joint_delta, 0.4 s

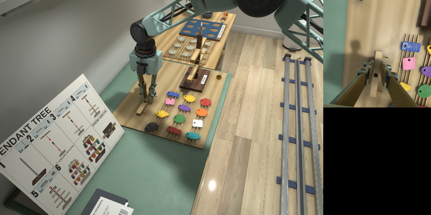R joints 5 62 63 0 55 -107, 1032 -81 884, 0 0 -100, -98 -21 0, 21. Torso joints 160. Base. Camera 479 644 1656, 40 -61 -68, -84 -55 0

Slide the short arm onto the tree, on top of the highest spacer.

R500495499500505500490 B500500500
